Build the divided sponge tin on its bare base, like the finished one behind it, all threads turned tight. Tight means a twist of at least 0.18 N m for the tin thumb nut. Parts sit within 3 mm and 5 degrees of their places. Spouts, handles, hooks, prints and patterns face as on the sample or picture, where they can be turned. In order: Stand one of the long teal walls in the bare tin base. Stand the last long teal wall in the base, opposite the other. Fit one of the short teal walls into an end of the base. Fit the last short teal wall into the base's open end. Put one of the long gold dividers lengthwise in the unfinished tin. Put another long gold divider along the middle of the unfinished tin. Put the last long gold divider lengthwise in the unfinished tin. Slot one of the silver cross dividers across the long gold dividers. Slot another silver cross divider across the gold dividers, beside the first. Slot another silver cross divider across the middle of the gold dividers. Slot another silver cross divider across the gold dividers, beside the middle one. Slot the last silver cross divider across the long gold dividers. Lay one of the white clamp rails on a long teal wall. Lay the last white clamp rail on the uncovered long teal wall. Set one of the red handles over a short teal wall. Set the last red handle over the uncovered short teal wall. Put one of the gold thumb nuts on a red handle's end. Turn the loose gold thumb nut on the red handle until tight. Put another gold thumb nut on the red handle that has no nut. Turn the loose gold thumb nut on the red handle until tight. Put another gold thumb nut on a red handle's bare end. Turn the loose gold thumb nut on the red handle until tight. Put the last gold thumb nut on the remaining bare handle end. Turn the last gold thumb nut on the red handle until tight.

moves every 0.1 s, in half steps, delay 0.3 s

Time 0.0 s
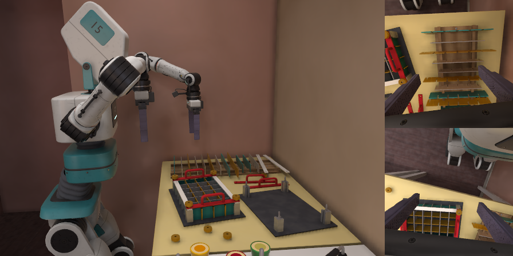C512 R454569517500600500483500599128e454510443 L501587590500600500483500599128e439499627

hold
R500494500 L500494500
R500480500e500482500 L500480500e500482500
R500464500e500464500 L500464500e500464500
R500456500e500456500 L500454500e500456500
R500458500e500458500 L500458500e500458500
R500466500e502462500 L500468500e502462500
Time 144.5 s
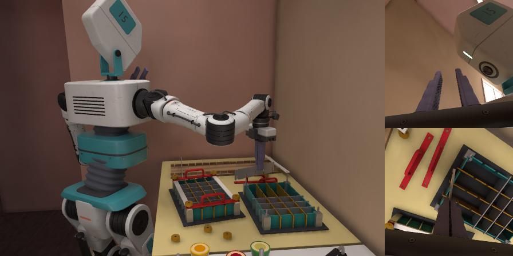C512 R569608520500600500538500407001e520552464 L445506585550426456424486436030e362612604

R535530456498530498500
R519532477498524500500
R507520493498514498500
R502506500500504498500
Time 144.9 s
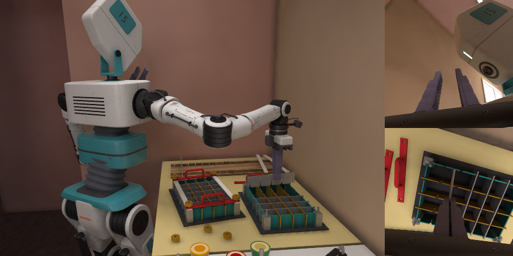C512 R579613507499600500514500401001e519553463 L445506585550426456424486437030e362612604

hold
hold
hold
hold
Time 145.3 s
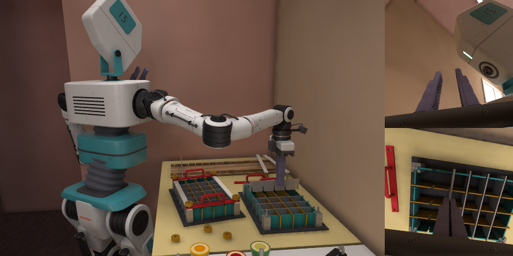C512 R580616506500600500508500400001e519553463 L445506585550426456424486436030e362612604

hold
R500502502
R500506502
R500508500e502504502
R500510500e500508502
R500512500
R500512500
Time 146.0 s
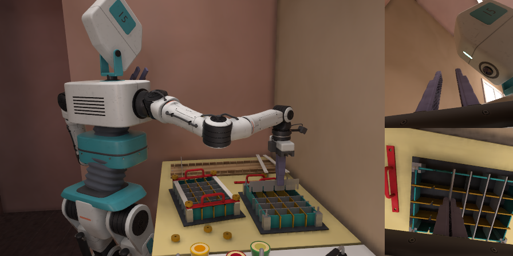C512 R580617506500600500508500400001e519554463 L445506585550425456424486437030e362612604

R500510498
R500510498
R500510500
R500512500
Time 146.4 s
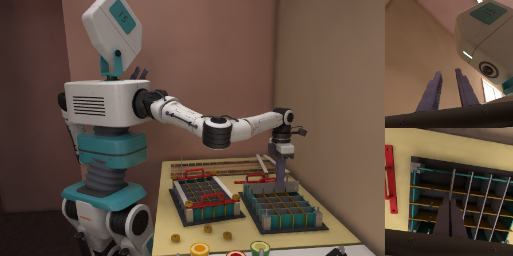C512 R580619506500600500508500400001e519554463 L445506585550426456424486436030e362612604

R500512500
R500510500
R500510500
R500510500
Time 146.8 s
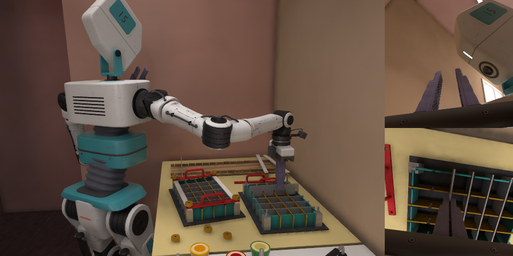C512 R580622506500600500508500400001e519554463 L445506585550425456424486437030e362612604

R500510500
R500510500
R500512500
R500512500
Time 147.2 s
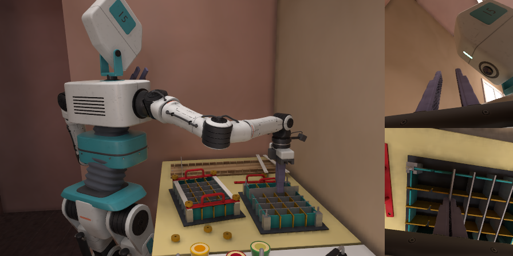C512 R580624506500600500508500400001e519554463 L445506585550426456424486436030e362612604

R500510500
R500510500
R500510500e500508502
R500508500
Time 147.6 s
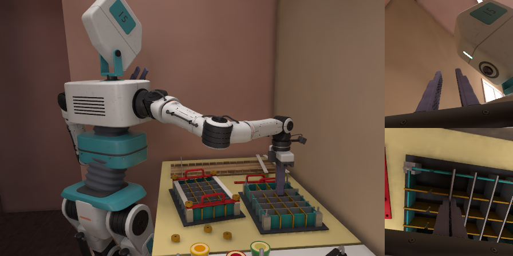C512 R580626506500600500508500400001e519554463 L445506585550426456424486436030e362612604

hold
hold
hold
R500502500500500500519
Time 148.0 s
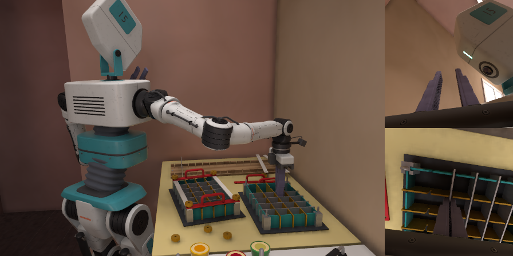C512 R580628506500600500508500400001e519555464 L445506585550426456424486436030e362612604

hold
hold
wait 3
R500488500
R500468500
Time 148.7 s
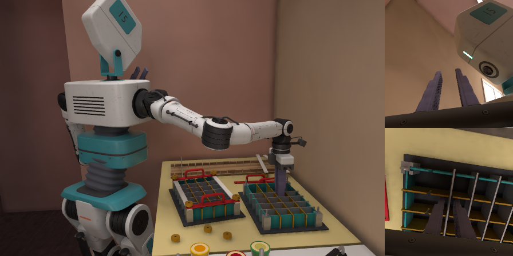C512 R580628506500600500508500400020e519555464 L445506585550426456424486436030e362612604

R487452512500494500500
R469446531500482502500
R452452547500472502500e500500500
R438466565500468500500e500502500
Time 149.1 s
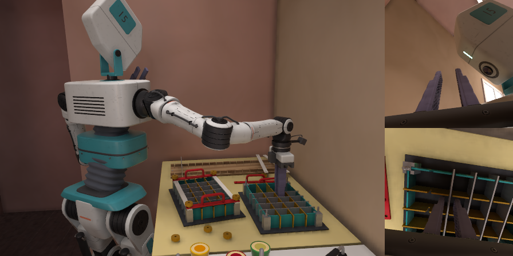C512 R579622507500600500509500400020e518554463 L445506585550426456424486437030e362612604

R428480573500466500500e504500503
R424488574500466502500e511496508
R425494577500468502500e518494514
R425498577500468500500e523490519
